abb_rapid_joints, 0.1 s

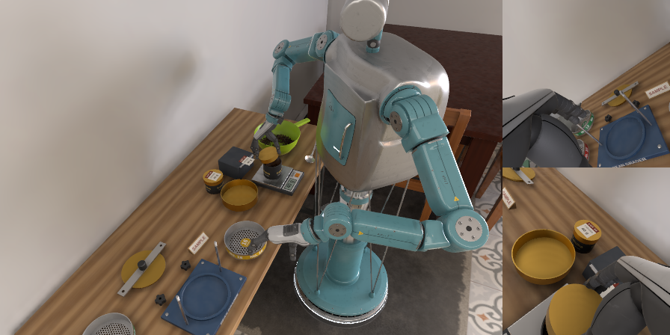R joints 32 67 -73 136 23 -69 106, 296 -220 143, -15 35 -92, 88 -38 -29, 78, tips 15 3 125, 22 97 127, 4 95 125. L joints -3 60 -4 119 50 -43 11, 452 329 248, 28 -10 -95, -90 32 -30, 96, tips 15 12 123, 21 -106 124, 4 -106 125. Torso joints 440. Base. Camera 622 904 1076, -16 -74 -65, -96 27 -6
T_ROB_R: MoveAbsJ [32.4,67.0,-73.0,136.0,23.4,-69.0,106.4], vmax, fine, tool0;
T_ROB_R: g_MoveTo 78.0;
T_ROB_R: Set_thumb [15.3,2.6,124.5];
T_ROB_R: Set_index [21.5,96.6,127.0];
T_ROB_R: Set_middle [3.8,94.6,125.2];
T_ROB_L: MoveAbsJ [-3.0,59.8,-3.5,119.4,50.4,-42.8,10.7], vmax, fine, tool0;
T_ROB_L: g_MoveTo 96.0;
T_ROB_L: Set_thumb [15.2,12.0,123.1];
T_ROB_L: Set_index [21.2,-105.7,124.2];
T_ROB_L: Set_middle [4.1,-106.2,125.3];
Set_torso [440.4];
Set_base [0.0,0.0,0.0];

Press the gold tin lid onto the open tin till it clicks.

T_ROB_R: MoveAbsJ [30.8,66.8,-73.5,134.4,21.1,-66.3,107.1], vmax, fine, tool0;
T_ROB_R: g_MoveTo 63.3;
T_ROB_R: Set_thumb [16.8,30.7,122.5];
T_ROB_R: Set_index [20.2,84.7,128.9];
T_ROB_R: Set_middle [3.9,83.7,125.2];
Set_base [0.0,0.1,0.0];
